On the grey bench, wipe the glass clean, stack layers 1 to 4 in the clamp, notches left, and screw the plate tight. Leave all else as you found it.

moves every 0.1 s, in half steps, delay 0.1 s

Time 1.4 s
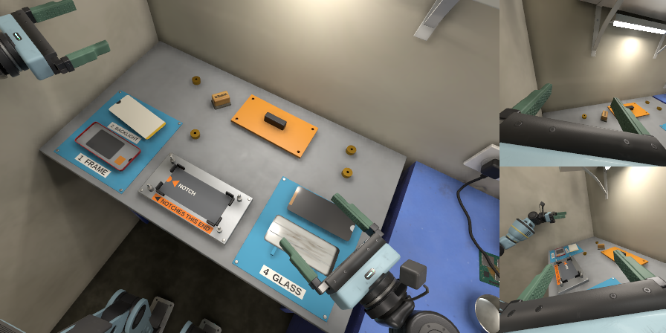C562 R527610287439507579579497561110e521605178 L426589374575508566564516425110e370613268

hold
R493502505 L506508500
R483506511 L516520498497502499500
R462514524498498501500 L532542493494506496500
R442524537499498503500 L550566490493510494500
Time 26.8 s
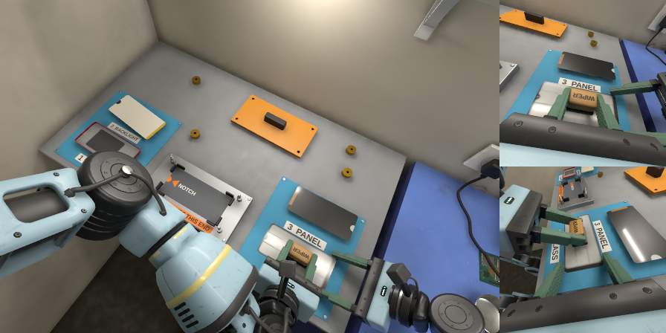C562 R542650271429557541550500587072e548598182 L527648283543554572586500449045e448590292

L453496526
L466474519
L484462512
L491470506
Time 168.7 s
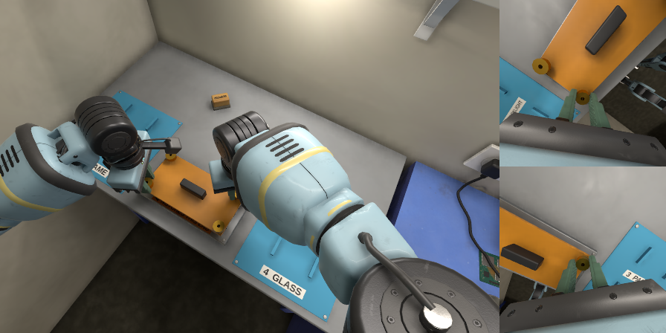C562 R497642310500600500596500528024e530557247 L447644315500600500498500400023e388601267

hold
R501500502500532500500 L500500500500532500500
R501500502500578500500 L500500500502578499500e475480528
R501500502499606498500 L500500500502606499500
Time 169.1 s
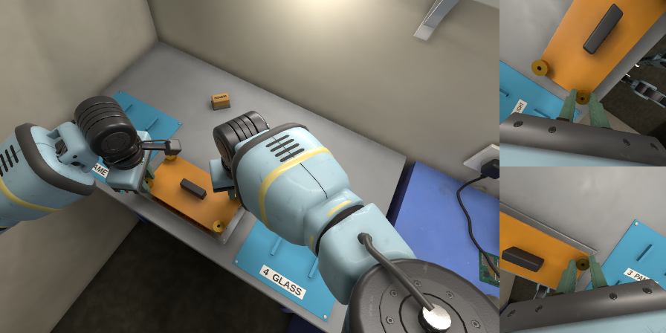C562 R497642310500600500600500492023e530557246 L447644315500600500463500407023e386599270

R501500502499614498500e500498500 L500500500503616501500
R500500500499616498500 L500500500503616501500
R500500500499616498500 L500500500502616499500
R500500500499616498500e498500501 L503500501502616499500
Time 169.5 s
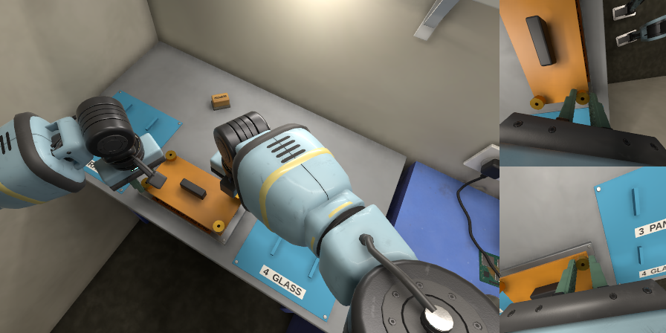C562 R497642310500600500568500426023e530557246 L446644315500600500409500458023e380593276

R501500502499616498500 L503500501502614499500
R501500502499616498500 L503500501502614499500
R501500502497616499500e497500503 L503500501502616499500
R501500502497614499500 L504500500502616499500
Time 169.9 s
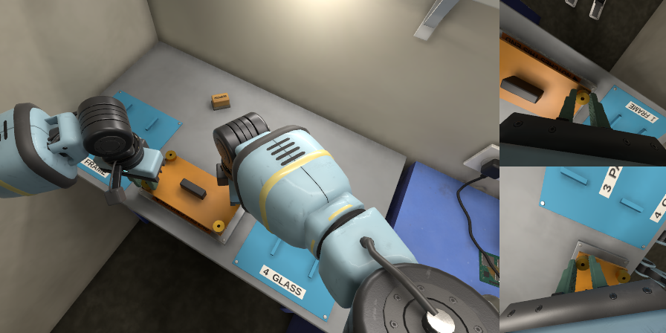C562 R497642310500600500478500402023e530557246 L446644315500600499413500550023e377587282

R501500502497614499500 L504500500502616499500
R501500502499616498500 L504500500502616499500
R501500502499616498500e496498502 L506500500502616499500e494470522
R501500502499614498500 L506500500502614499500
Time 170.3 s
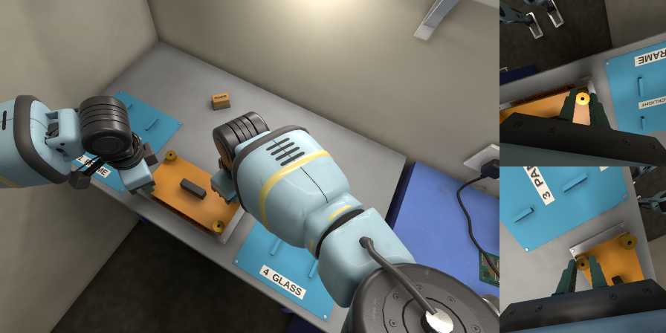C562 R497643310500600500412500452023e530558246 L446644315499600500481500598023e376582287

R501500502499616498500 L506500498502616499500
R501500502500616500500 L506500498502616499500
R501500502500616500500e500500500 L507500497502616499500
R501500502499616498500 L507500497502616499500
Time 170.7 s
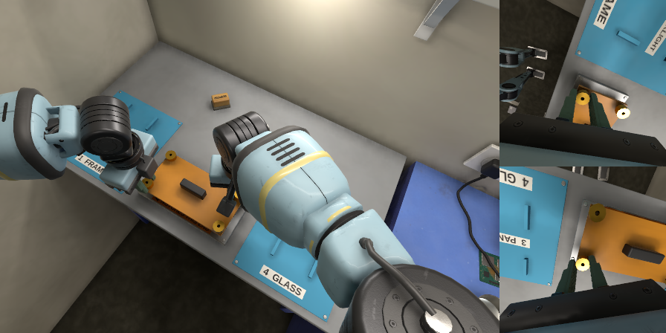C562 R497643310500600500406500535023e530558246 L446644316499600500561500579023e375576290

R501500502499616498500 L507500495499616498500
R501500502499614498500e500502500 L507500495499616498500
R501500502499614498500 L505502496500616500500
R501500502499616498500 L505502496500616500500
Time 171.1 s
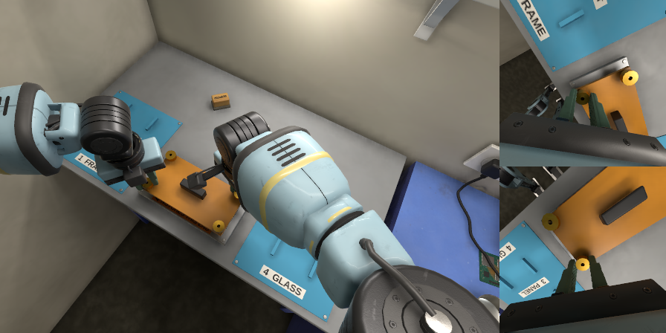C562 R497643310500600500465500594023e530559246 L446644316499600500600501506023e375572293

R503500501499616498500e500500500 L504502494499616498500
R503500501499616498500 L504502494500616500500
R503500501499592498500 L504502494500594500500
R503500501499548498500 L504502494499548498500
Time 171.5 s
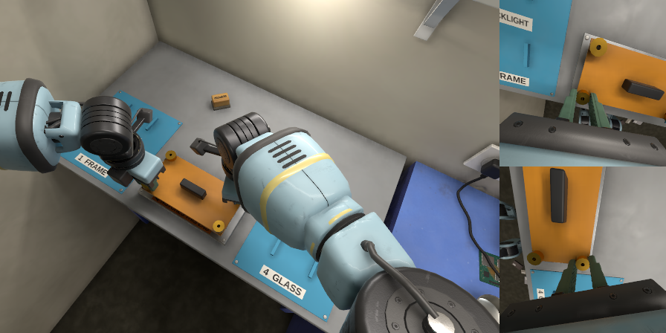C562 R497643310499600500532500595023e531560245 L446644316499600500581501441023e376568295

L502500495499514498500
hold
hold
R503500501500500500510 L502500495498500501510
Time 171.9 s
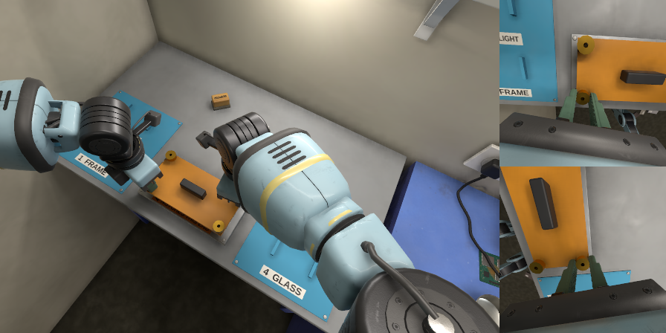C562 R497643310500600500539500592024e530560245 L446644316500600501577500436023e375568295

R503500501500500500509 L502500495498500501509
L503500497
hold
R497500499500478500500 L500500500500478500500
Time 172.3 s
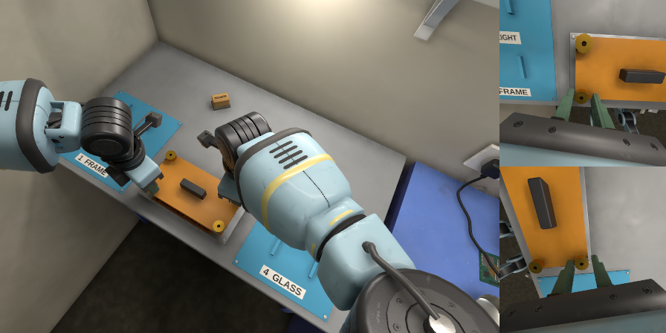C562 R497643310500600501539500592032e530560245 L447644315500600500576500435032e376568295

R499500498500434500500 L500500500500434500500e498506496
R500500500500398500500 L500502500499398498500
R500500500500386500500e496492506 L500500500499386498500
R500502500501384502500 L500500500498384501500
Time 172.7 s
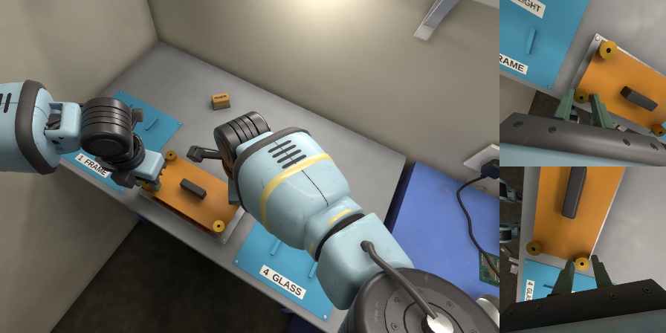C562 R497643310500600500466500594032e530559246 L446644315500600500600500505032e375571293

R500500500501384502500 L500500500498384501500
R500500500501386502500e499496503 L501500502500384500500
R500500500501386502500 L500500500500386500500
R501498502501384502500 L500500500497386499500e500516489
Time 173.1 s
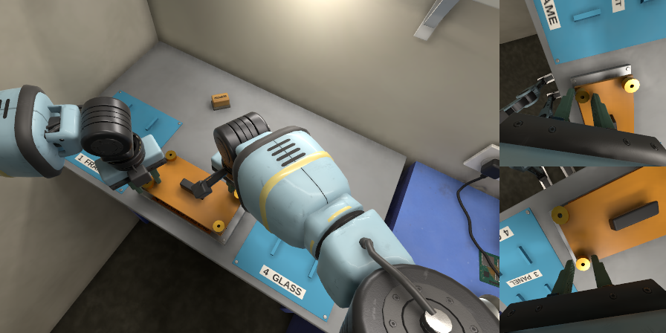C562 R497643310500600500407500536032e530558246 L447644315500600500562500578032e375576291

R500500500501384502500 L500500500497386499500
R498500501501384502500e499494503 L500500500498384501500
R499502498500386500500 L500502500498384501500
R500500500502386499500 L501500502500386500500
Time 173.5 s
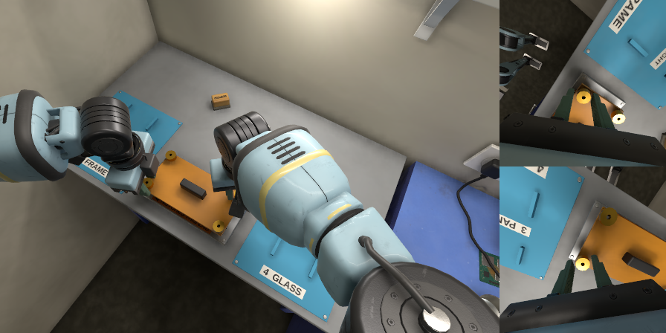C562 R497643310500600500407500462032e530558246 L447644315500600499492501600032e376580288

R500498500501386502500 L500500500500386500500
R502500499501386502500e500494500 L499500498498386501500
R502502499501384502500 L500500500498384501500
R500500500501384502500 L501500502500384500500
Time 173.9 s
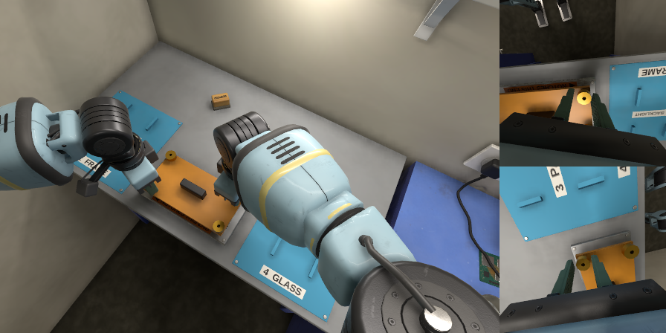C562 R497642310500600500467500405032e530557246 L447644315500600500419500559032e377586283

R500502500501386502500e501498502 L500502500499384498500e507524480
R500500500503386501500 L500500500499386498500
R498498501503384501500 L500500500500386500500
R500500500501384502500 L500500500498386501500
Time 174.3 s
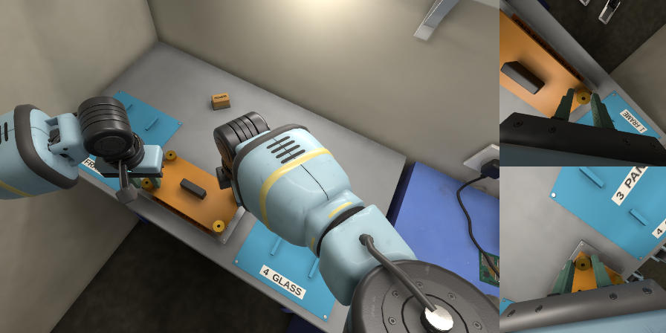C562 R497643310500600500550500413032e530557246 L447644315500600500402500478032e379592278

R501500502501386502500e497494503 L498500501498386501500
R500500500501386502500 L498502501500384500500
R500500500503384501500 L500500500500384500500
R500500500503384501500 L500500500499386498500e524524469
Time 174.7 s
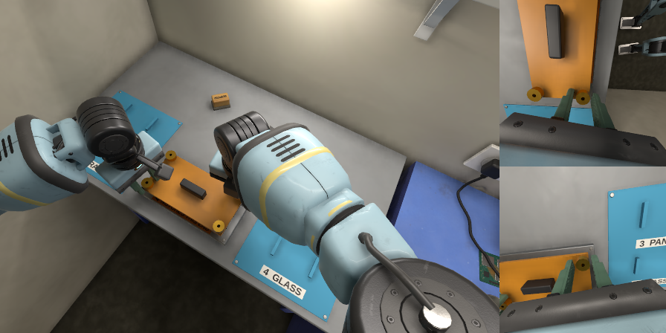C562 R497643310499600500600501492032e530557246 L447644315500600500463500407032e384598272

R500500500500400500478 L500500500500400500478
R500500500500442500500 L500500500500442500500
hold
hold
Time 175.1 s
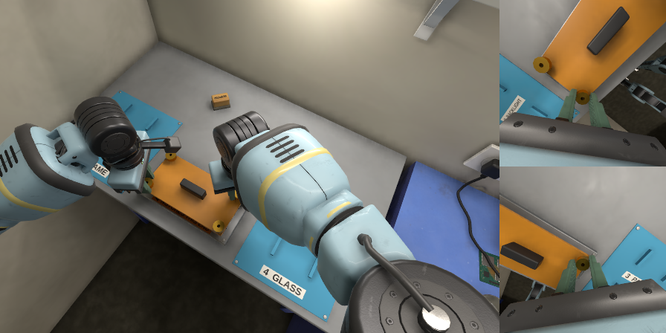C562 R497643310500600500596500528024e530557246 L447644315500600500498500400023e387601268

R500500500500514500500 L500502500500514500500
R500500500500558500500e501496502 L500502500500558500500
R500500500499596498500 L500502500501598502500
R500500500499612498500 L500502500503612501500
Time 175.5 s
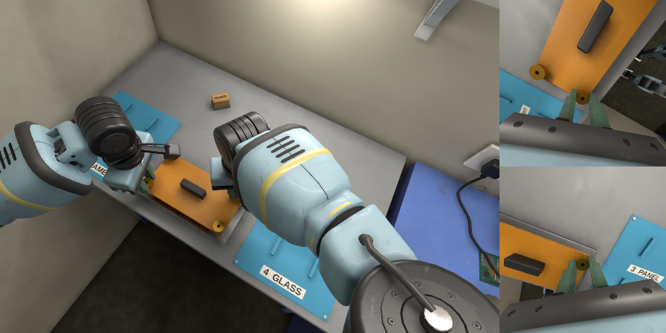C562 R497643310500600500599500490024e530557246 L447644315500600500460500408023e385598271

R500500500499614498500e500500500 L500502500502614499500e473470535
R500500500497616499500 L502502499502616499500
R500502500497616499500 L503502501502616499500
R500502500499614498500e501498502 L503502501502616499500
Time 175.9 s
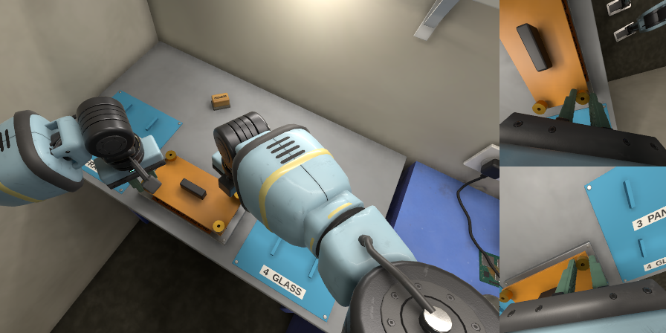C562 R497643310500600500548500413024e530558246 L446644315500600500402500480023e380592278

R500502500499614498500 L503502501502616499500
R500502500497616499500 L503502501502614499500
R500500500497616499500 L504502500502614499500
R500500500499614498500e496498502 L504502500502616499500
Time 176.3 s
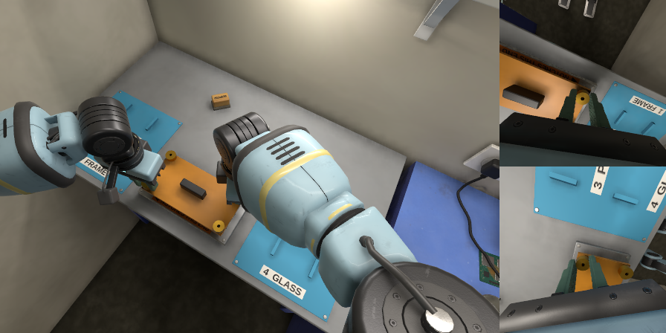C562 R497643310500600500466500406024e530558246 L446644315500600500420500560023e377586283

R499500503499614498500 L504502500502616499500
R499500503498616501500 L506502500502614499500
R501500502500616500500e500502500 L506502500502616499500
R501502502500614500500 L506502498502616499500
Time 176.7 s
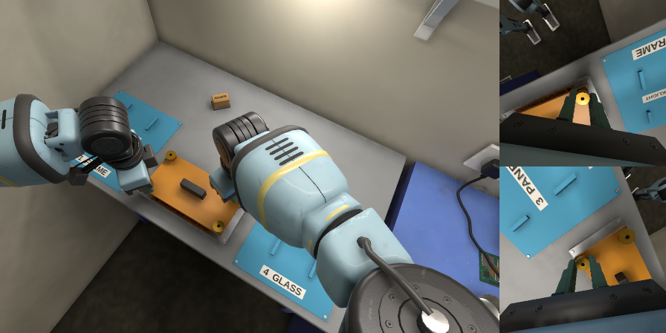C562 R497643310500600500411500454023e530558246 L446644315500600500482500598023e376581287

R501502502499616498500 L506502498502616499500
R501502502499616498500e501502502 L506502498502616499500
R501500502500614500500 L507502497500616500500e501474519
R501500502500616500500 L507502495500616500500
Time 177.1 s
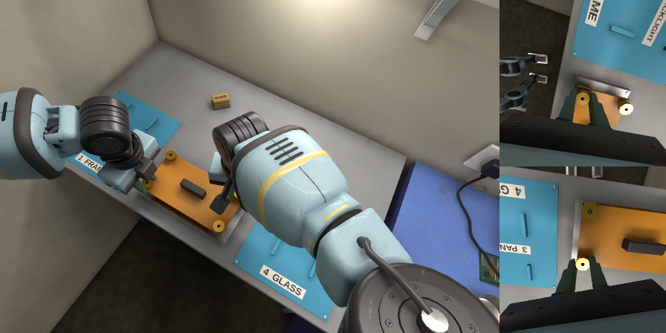C562 R497643310500600500407500537023e530558246 L446644316499600500563500578023e375575291

R501500502499616498500 L507502495502616499500
R501500502499616498500e498502501 L505502496502616499500
R501500502499616498500 L505502496499616498500
R501500502499614498500 L504502494499616498500
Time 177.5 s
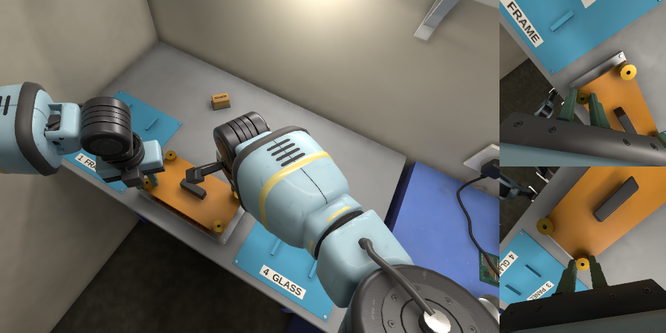C562 R497643310500600500467500595023e530559246 L446644316499600500600501504023e375571294

R501500502499614498500e499502498 L504502494500616500500
R501500502499608498500 L504502494500610500500
R501500502499568498500 L504502494500568500500
R501500502500524500500 L504502494500524500500
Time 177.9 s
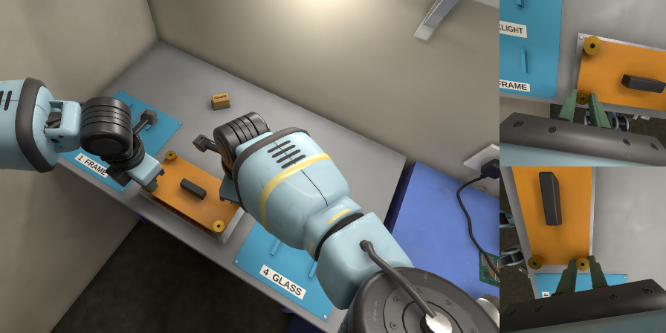C562 R497643310500600500538500592023e530560245 L446644316500600501577501437023e376568295

R501500502500504500500
hold
R501500502500500500510 L502502495497500499510
R501500502500500500509 L502502495497500499509
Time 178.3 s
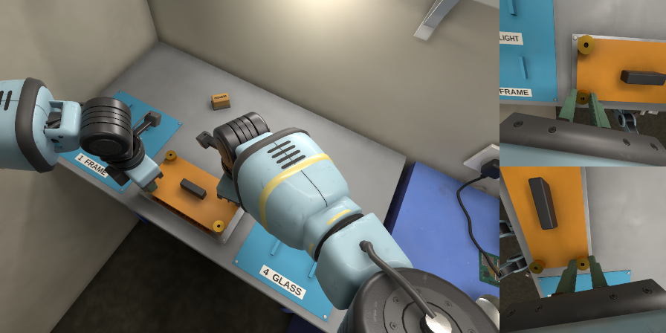C562 R497643310500600500539500592031e530560245 L446644315500600500577500436032e376568295

L503500497500500500500
hold
R499500498500490500500 L502500499500492500500
R499502498500452500500 L500500500498452501500
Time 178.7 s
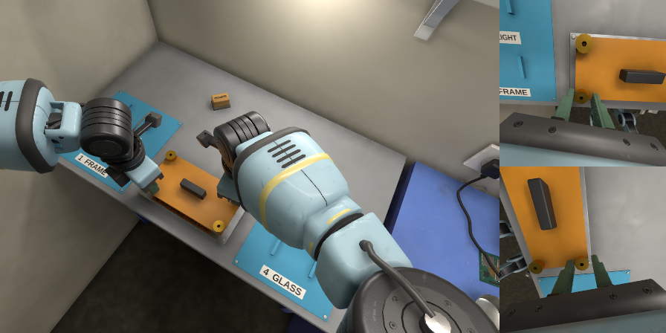C562 R497643310500600500537500593032e530560245 L447644315500600500578500437032e376568295

R502502499501410502500e499494503 L500500500498410501500
R500500500501390502500 L500500500500390500500
R500498500501386502500 L500502500499386498500e496516491
R499502498501384502500 L500502500499384498500
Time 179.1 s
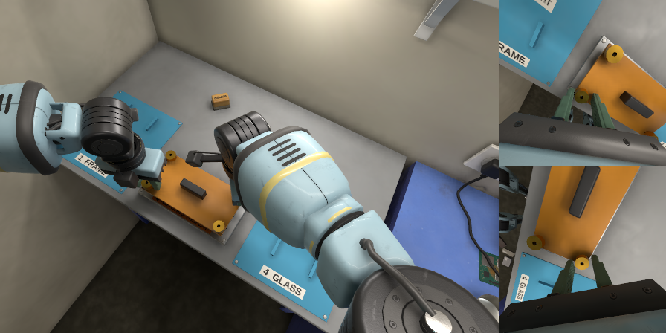C562 R497643310500600500464500593032e530559246 L447644315500600500600500506032e375571293

R500502500501384502500e499496503 L501500502500384500500
R500500500501384502500 L500500500498384501500
R501498502501384502500 L500500500498384501500
R500500500503386501500e499496503 L500500500498386501500
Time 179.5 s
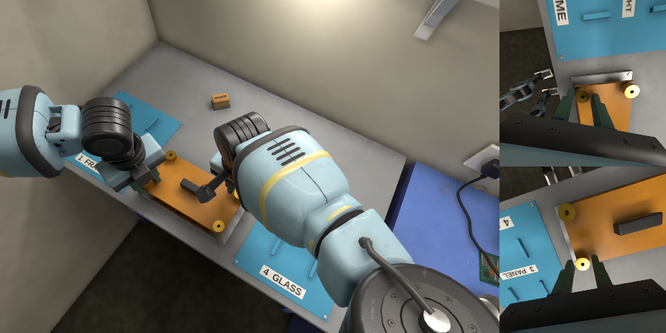C562 R497643310500600500403500524032e530559246 L447644315500600500551500586032e375576291

R500502500503386501500 L500500500499386498500
R500500500500384500500 L500500500499384498500
R499502498500386500500 L499502498498386501500
R500500500501386502500e502494504 L500500500498386501500e504520488
